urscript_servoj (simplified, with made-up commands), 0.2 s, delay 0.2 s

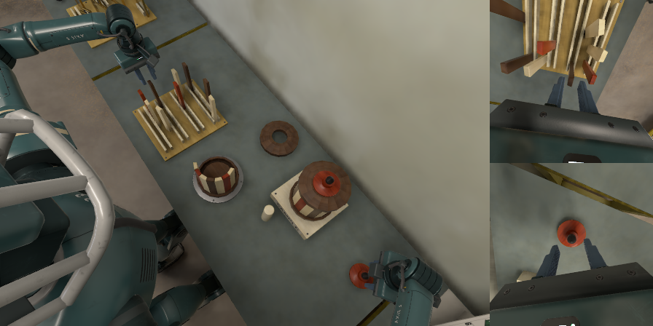R joints 95 46 -124 65 -72 65 -109, 548 -392 74, 0 0 -100, -84 -54 0, 47. L joints 73 92 -76 108 -90 87 -74, 353 475 172, 1 0 -100, -100 0 -1, 26. Torso joints 341. Base. Camera 256 -169 871, 24 30 -93, 81 -58 2
right: servoj([1.6626, 0.8008, -2.1587, 1.1287, -1.2622, 1.1365, -1.9061])
right: rq_move(146)
left: servoj([1.2777, 1.6118, -1.3288, 1.8911, -1.5730, 1.5103, -1.2906])
left: rq_move(194)
set_torso([0.341])
set_base([0.000, 0.000, 0.0000])

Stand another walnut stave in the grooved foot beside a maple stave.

left: servoj([1.2711, 1.6162, -1.3326, 1.8717, -1.5738, 1.4982, -1.3106])
